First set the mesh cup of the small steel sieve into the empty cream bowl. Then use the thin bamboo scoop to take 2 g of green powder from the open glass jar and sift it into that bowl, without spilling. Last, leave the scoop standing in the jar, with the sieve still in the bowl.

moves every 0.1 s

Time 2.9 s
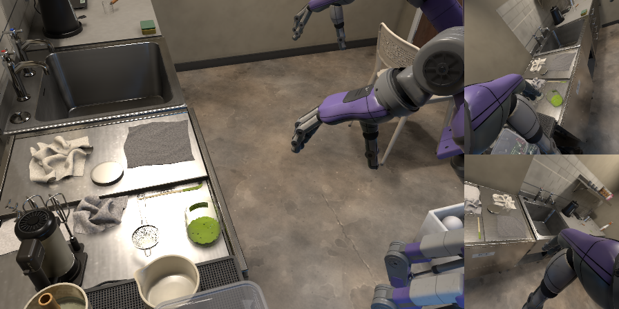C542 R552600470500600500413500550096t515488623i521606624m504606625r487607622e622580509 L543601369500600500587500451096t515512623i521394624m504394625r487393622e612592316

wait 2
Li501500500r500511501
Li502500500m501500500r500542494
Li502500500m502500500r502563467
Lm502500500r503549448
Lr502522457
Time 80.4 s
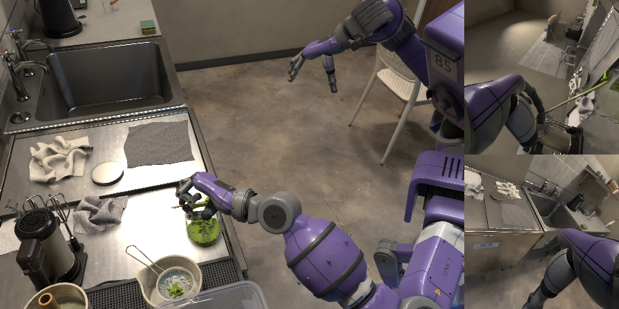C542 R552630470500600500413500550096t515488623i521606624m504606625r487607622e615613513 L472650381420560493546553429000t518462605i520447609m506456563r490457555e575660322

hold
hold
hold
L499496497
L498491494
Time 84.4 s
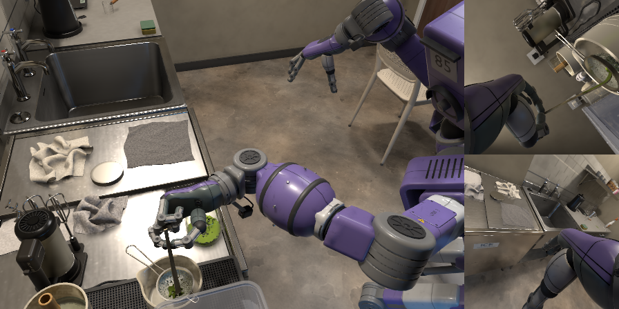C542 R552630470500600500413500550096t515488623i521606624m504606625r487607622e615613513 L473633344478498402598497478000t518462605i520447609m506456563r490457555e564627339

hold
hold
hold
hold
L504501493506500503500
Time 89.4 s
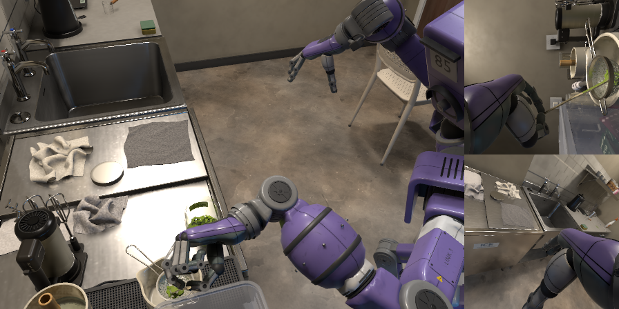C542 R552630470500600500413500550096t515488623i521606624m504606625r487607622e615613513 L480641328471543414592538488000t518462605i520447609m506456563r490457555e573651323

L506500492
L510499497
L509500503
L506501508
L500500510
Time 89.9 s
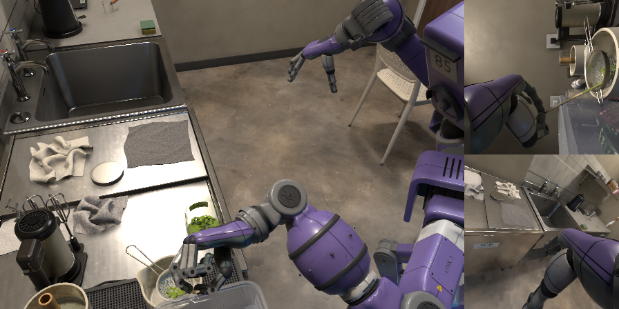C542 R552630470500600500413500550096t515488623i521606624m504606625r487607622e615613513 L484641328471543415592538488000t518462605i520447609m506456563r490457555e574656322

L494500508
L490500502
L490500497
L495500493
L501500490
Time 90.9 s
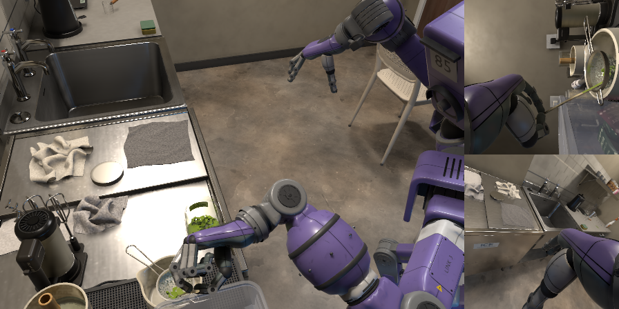C542 R552630470500600500413500550096t515488623i521606624m504606625r487607622e615613513 L484641328471543415592538488000t518462605i520447609m506456563r490457555e574656323

L494500508
L491500502
L490500497
L494500492
L500500490
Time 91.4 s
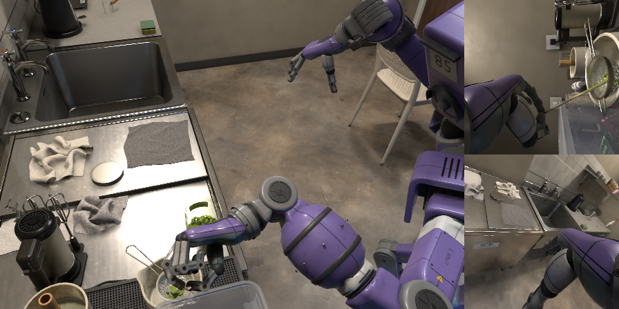C542 R552630470500600500413500550096t515488623i521606624m504606625r487607622e615613513 L480641328471543414592538488000t518462605i520447609m506456563r490457555e574651323

L506500493
L510500496
hold
L503500499
hold
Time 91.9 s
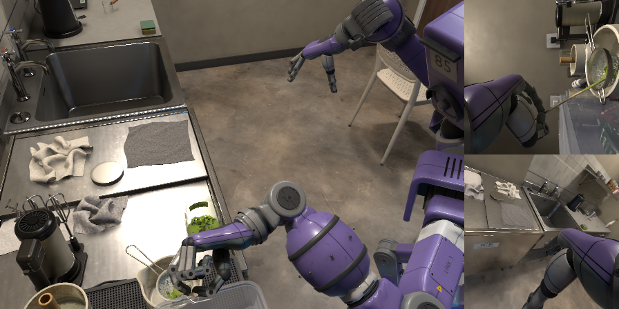C542 R552630470500600500413500550096t515488623i521606624m504606625r487607622e615613513 L483641326471543415592538488000t518462605i520447609m506456563r490457555e574657322

hold
hold
L497497506492503497500
L493494511485506494500
L492493515481507493500
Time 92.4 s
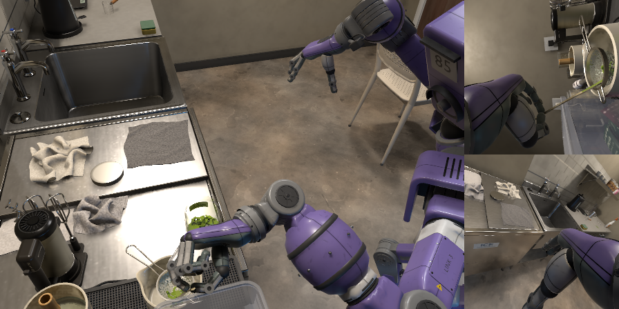C542 R552630470500600500413500550096t515488623i521606624m504606625r487607622e615613513 L482640328469535412592533481000t518462605i520447609m506456563r490457555e574655323

L493494514483507493500
L497495514489505495500
L501496512496502498500
L499497511
L494498509
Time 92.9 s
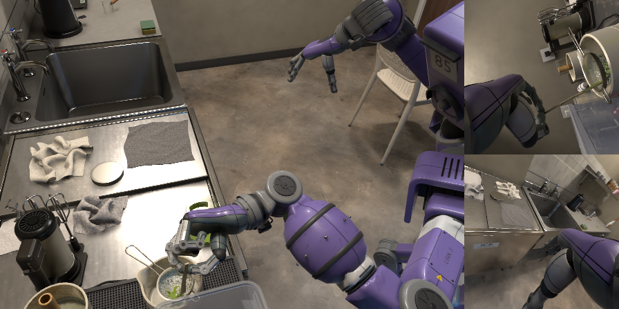C542 R553630470500600500413500550096t515488623i521606624m504606625r487607622e615613513 L480637335465522409593523470000t518462605i520447609m506456563r490457555e573649324

L490499503
L490500496
L494501491
L500502490
L507503492
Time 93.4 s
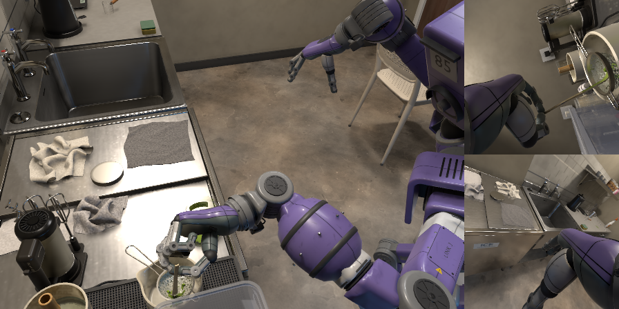C542 R552630470500600500413500550096t515488623i521606624m504606625r487607622e615613513 L477637333465523409593523470000t518462605i520447609m506456563r490457555e573647324

L510503497
L509501504
L506499508
L500498510
L494499508
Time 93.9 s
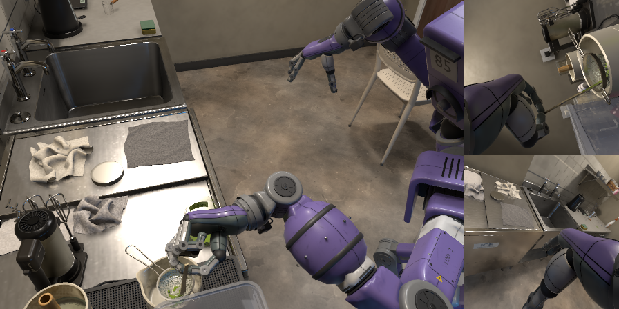C542 R552630470500600500413500550096t515488623i521606624m504606625r487607622e615613513 L480637335465523409593523470000t518462605i520447609m506456563r490457555e573649324

L491499503
L491500497
L495501492
L499503490
L506503492
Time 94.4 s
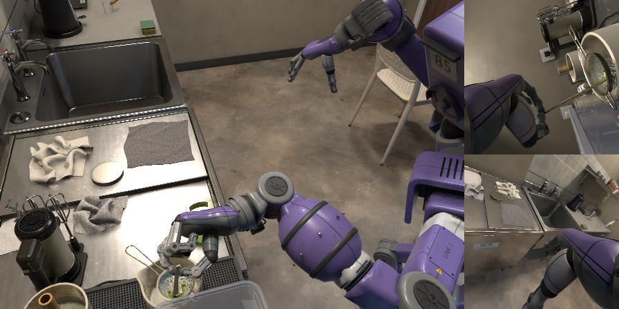C542 R552630470500600500413500550096t515488623i521606624m504606625r487607622e615613513 L477637333465523409593523470000t518462605i520447609m506456563r490457555e573647324

L509503497
L509501503
L506499508
L500498509
L494499508
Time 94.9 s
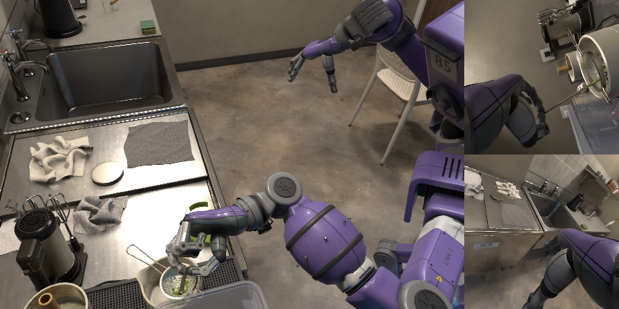C542 R552630470500600500413500550096t515488623i521606624m504606625r487607622e615613513 L480637335465523409593523470000t518462606i520447609m506456563r490457555e573650323

L491499503
L491499497
L495501492
L500502490
L506503493
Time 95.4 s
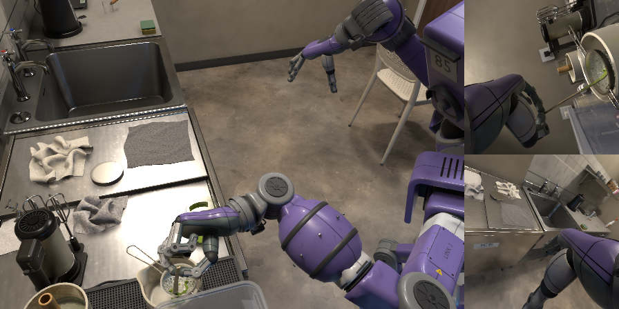C542 R552630470500600500413500550096t515488623i521606624m504606625r487607622e615613513 L477638333465523409593523470000t518462606i520447609m506456563r490457555e573648324

L509502498
L508501503
L505499507
L500498509
L495498508
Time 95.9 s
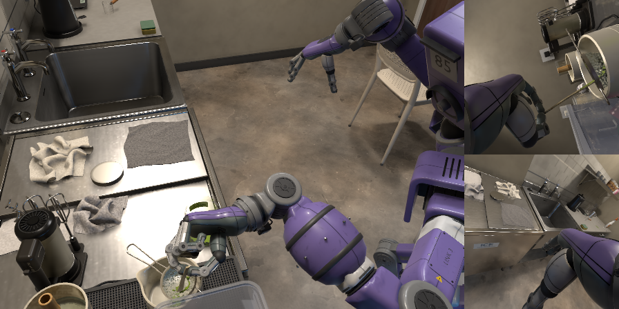C542 R552630470500600500413500550096t515488623i521606624m504606625r487607622e615613513 L480638335465523409593523470000t518462606i520447609m506456563r490457555e573650323

L491500502
L491500497
L495501493
L500502492
L505503493
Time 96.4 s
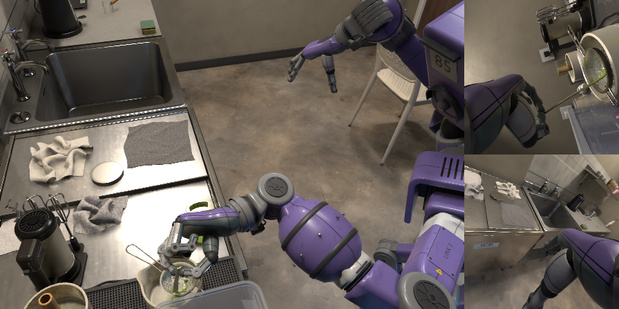C542 R552630470500600500413500550096t515488623i521606624m504606625r487607622e615613513 L477638333465523409593523470000t518462606i520447609m506456563r490457555e573647324

L508502497
L508501503
L505499507
L500498508
L495498506
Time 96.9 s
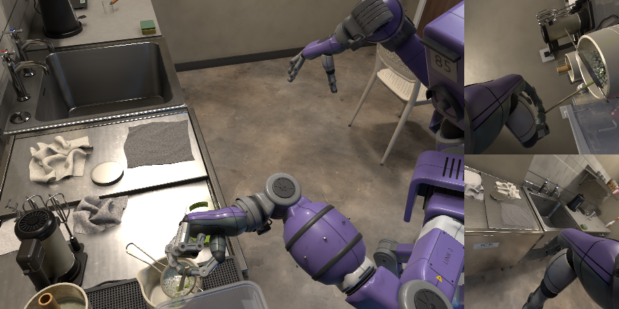C542 R552630470500600500413500550096t515488623i521606624m504606625r487607622e615613513 L480638334465523409593523470000t518462606i520447609m506456563r490457555e573650323

L492499502
L492500497
L496501494
L500502492
L505502494
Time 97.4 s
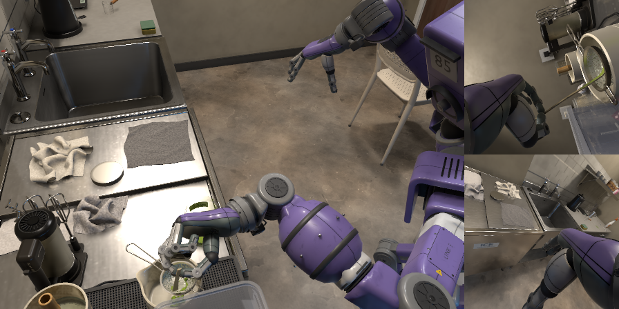C542 R552630470500600500413500550096t515488623i521606624m504606625r487607622e615613513 L477638333465523409593523470000t518462606i520447609m506456563r490457555e573648324

L508501497
L507500502
L505499506
L500498508
L495499507
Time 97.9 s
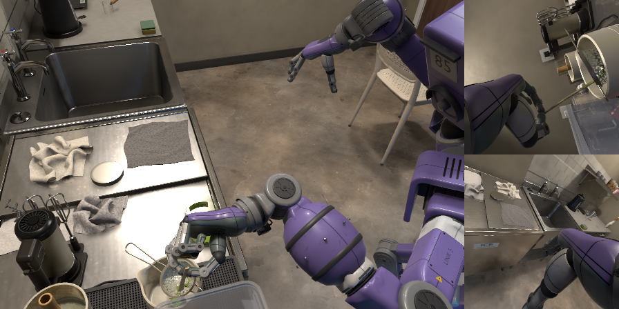C542 R552630470500600500413500550096t515488623i521606624m504606625r487607622e615613513 L480638334465523409593523470000t518462606i520447609m506456563r490457555e573650323

L492500503
L492500498
L496500493
L500502491
L505502494
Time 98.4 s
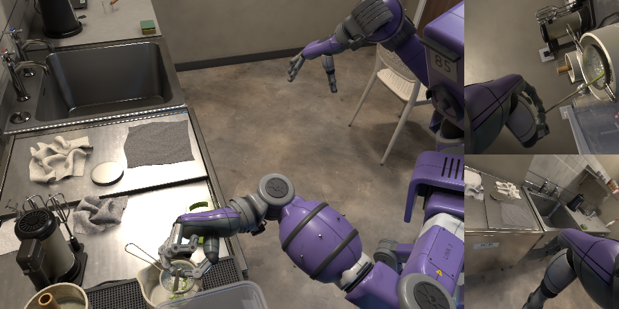C542 R552630470500600500413500550096t515488623i521606624m504606625r487607622e615613513 L478638333465523409593523470000t518462606i520447609m506456563r490457555e573648324

L507502498
L506501499
hold
hold
hold
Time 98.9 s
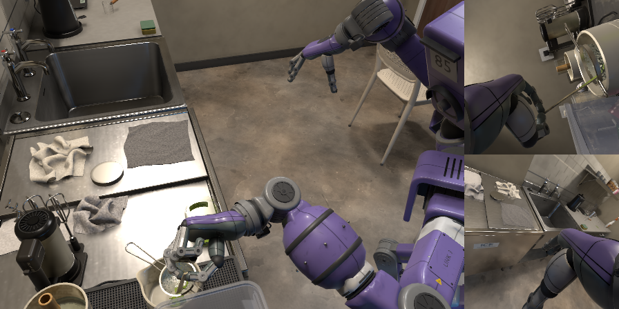C542 R552630470500600500413500550096t515488623i521606624m504606625r487607622e615613513 L480639332465523409593523470000t518462606i520447609m506456563r490457555e574652323

hold
hold
hold
hold
hold
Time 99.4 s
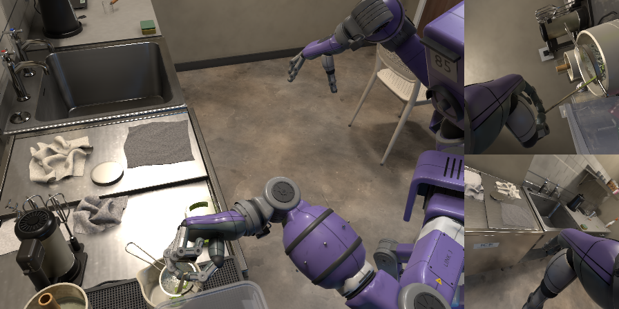C542 R552630470500600500413500550096t515488623i521606624m504606625r487607622e615613513 L480639332465523409593523470000t518462606i520447609m506456563r490457555e574652323

hold
hold
hold
L500500502500499500500
L500499504499498499500
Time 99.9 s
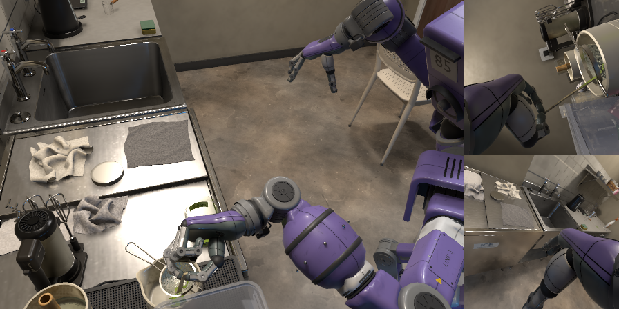C542 R552630470500600500413500550096t515488623i521606624m504606625r487607622e615613513 L480639332466523409593523471000t518462606i520447609m506456563r490457555e574651323

L499498507498497497500
L499497509497496496500
L499498510498496497500
L500499507499497498500
L500499504
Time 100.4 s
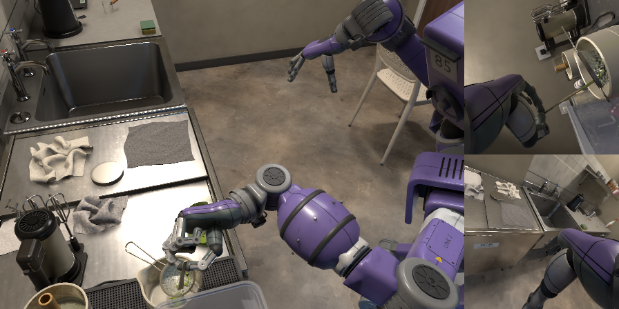C542 R553630470500600500413500550096t515488623i521606624m504606625r487607622e615613513 L480637336472521406595518476000t518462606i520447609m506456563r490457555e571639327

hold
hold
hold
hold
hold
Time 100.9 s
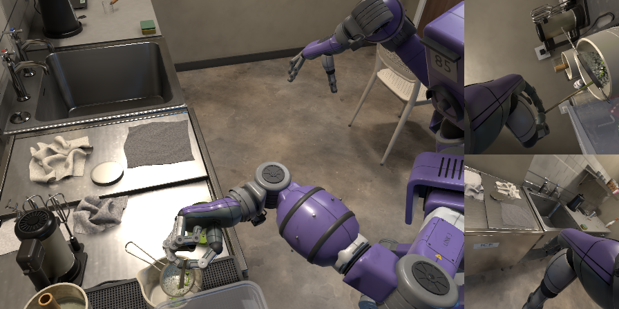C542 R553630470500600500413500550096t515488623i521606624m504606625r487607622e615613513 L480637337472521406595517476000t518462606i520447609m506456563r490457555e571639327

hold
hold
hold
L499499500
L499497499
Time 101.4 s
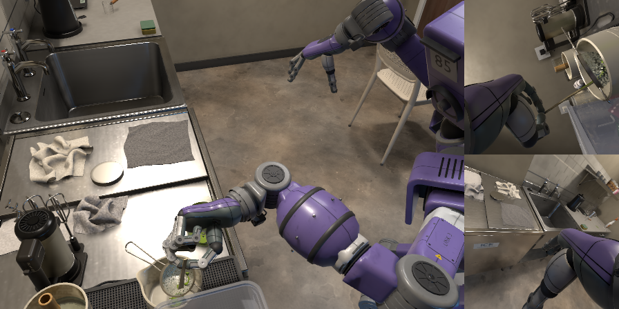C542 R553630470500600500413500550096t515488623i521606624m504606625r487607622e615613513 L480637337472521406596517476000t518462606i520447609m506456563r490457555e571639327

L500494500
L501492500
L500493500
L500495500
hold
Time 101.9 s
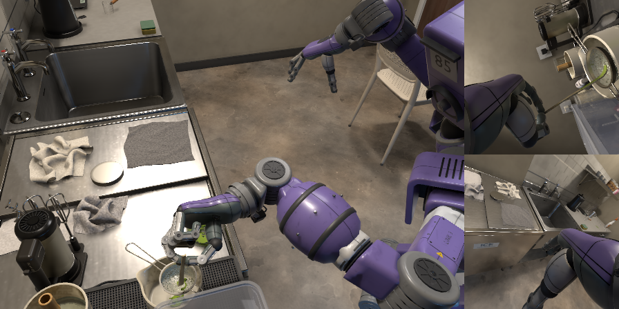C542 R552630470500600500413500550096t515488623i521606624m504606625r487607622e615613513 L479634337472521406596517476000t518462606i520447609m506456563r490457555e571637327

L500499500
hold
hold
hold
hold
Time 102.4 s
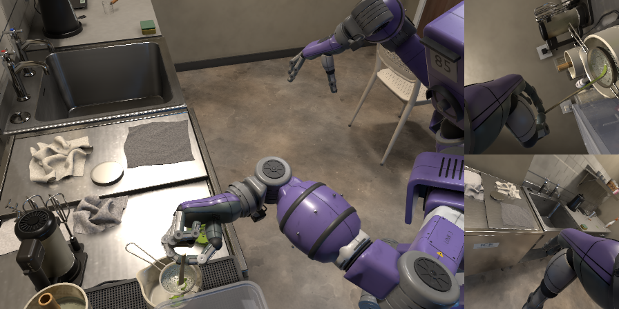C542 R552630470500600500413500550096t515488623i521606624m504606625r487607622e615613513 L479634337472521406595517476000t518462606i520447609m506456563r490457555e571637327

L500505499502497500500
L500509498505493501500
L500512497507491501500
L501511497507492501500
L504508494505495501500
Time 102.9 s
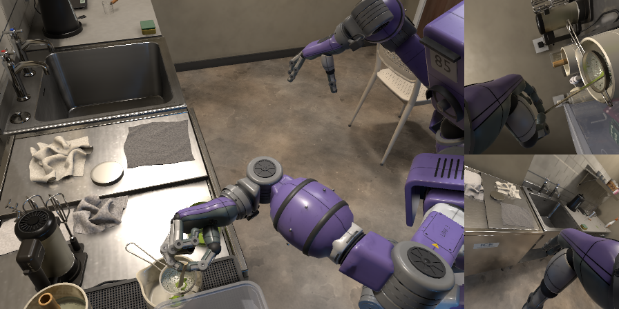C542 R552630470500600500413500550096t515488623i521606624m504606625r487607622e615613513 L480638335482529406597520487000t518462606i520447609m506456563r490457555e569634330

L507503492
L509499495
L510495501
L507494508
L502496511
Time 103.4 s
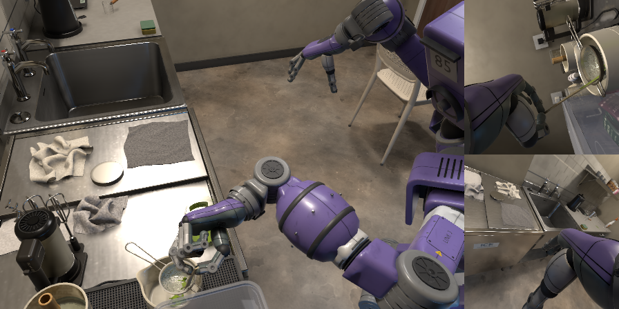C542 R553630470500600500413500550096t515488623i521606624m504606625r487607622e615613513 L484638335483530406597521489000t518462606i520447609m506456563r490457555e571636328

L495500509
L490502505
L490504498
L493505493
L499504490
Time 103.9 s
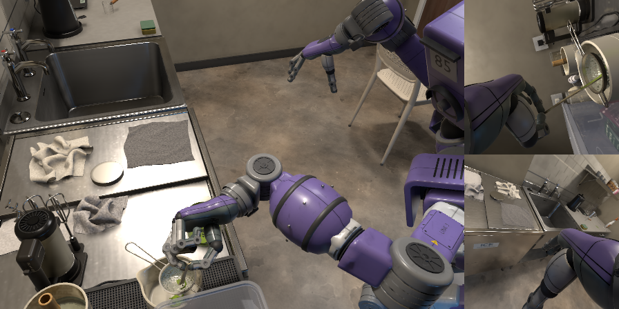C542 R552630470500600500413500550096t515488623i521606624m504606625r487607622e615613513 L481639336484530406597521490000t518462606i520447609m506456563r490457555e569633331

L504501490
L509498495
L510495501
L507495508
L502496511
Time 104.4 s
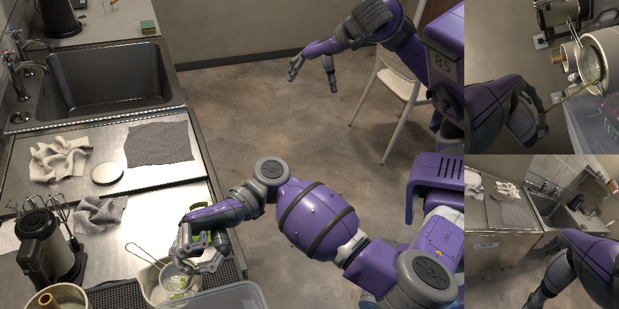C542 R553630470500600500413500550096t515488623i521606624m504606625r487607622e615613513 L484638335483530406597521489000t518462606i520447609m506456563r490457555e571636328

L496499509
L491502505
L490505498
L492505493
L498504490
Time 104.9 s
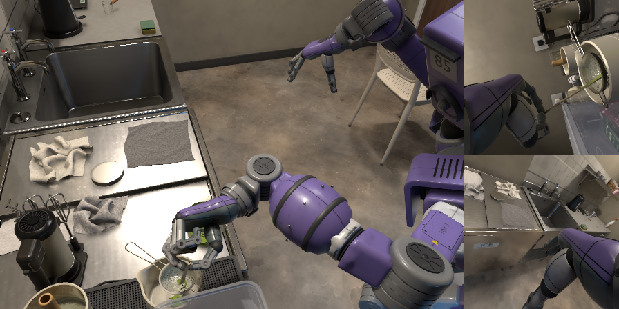C542 R552630470500600500413500550096t515488623i521606624m504606625r487607622e615613513 L481639336484530406597521490000t518462606i520447609m506456563r490457555e569633331

L504502491
L509499495
L510495501
L507495507
L502496510
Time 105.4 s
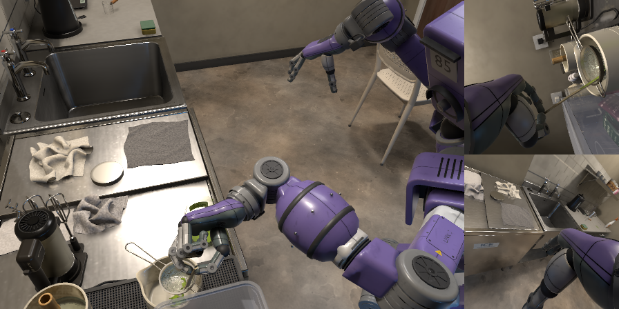C542 R553630470500600500413500550096t515488623i521606624m504606625r487607622e615613513 L484638335483530406597521489000t518462606i520447609m506456563r490457555e571636328

L496499509
L491503505
L490504499
L493505493
L499503490
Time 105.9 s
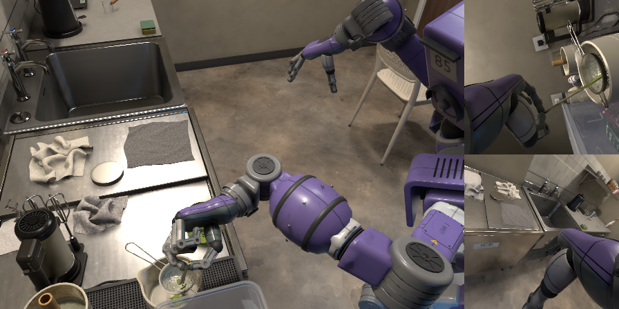C542 R552630470500600500413500550096t515488623i521606624m504606625r487607622e615613513 L481639336484530406597521490000t518462606i520447609m506456563r490457555e569633331

L504502491
L507499496
L508496501
L506496506
L502497509
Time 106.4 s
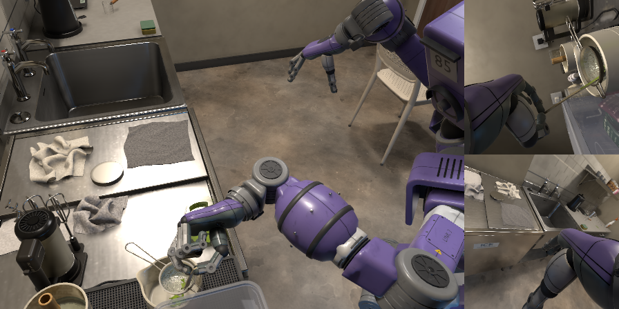C542 R552630470500600500413500550096t515488623i521606624m504606625r487607622e615613513 L483638335483530406597521489000t518462606i520447609m506456563r490457555e571636328

L496500508
L492501504
L491503499
L494504494
L499503492
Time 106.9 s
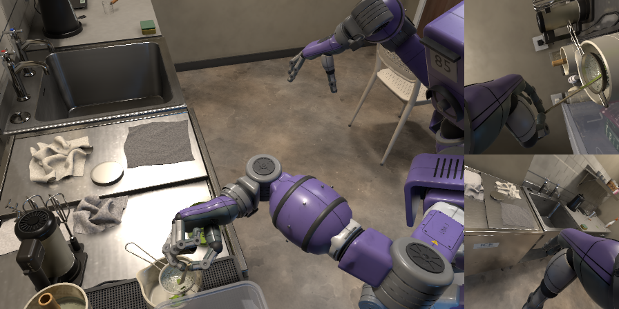C542 R552630470500600500413500550096t515488623i521606624m504606625r487607622e615613513 L481639336484530406597521490000t518462606i520447609m506456563r490457555e569633331

L503501492
L506499496
L507498501
L505498506
L502497508
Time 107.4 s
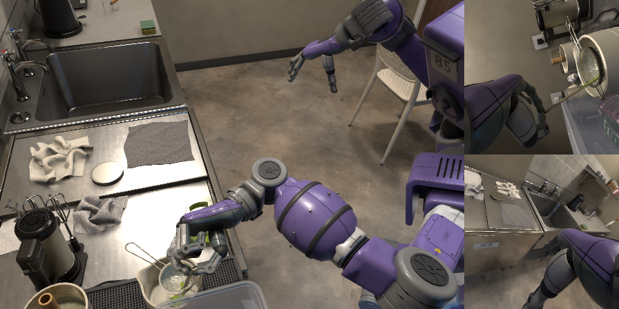C542 R552630470500600500413500550096t515488623i521606624m504606625r487607622e615613513 L483639335483530406597521489000t518462606i520447609m506456563r490457555e571636329

L497499507
L493501503
L492503499
L494502495
L497498496
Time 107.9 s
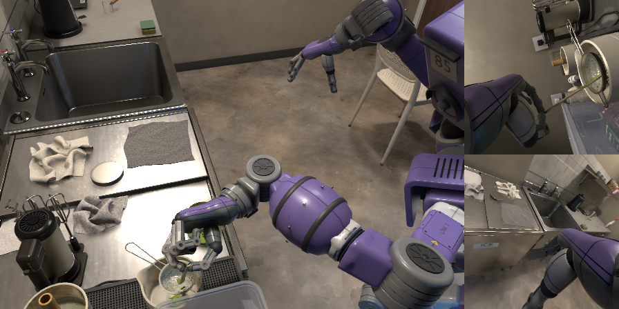C542 R552630470500600500413500550096t515488623i521606624m504606625r487607622e615613513 L480639336484530406597521490000t518462606i520447609m506456563r490457555e569633331

L499494498
L500493500
L500494500
L500496500
hold
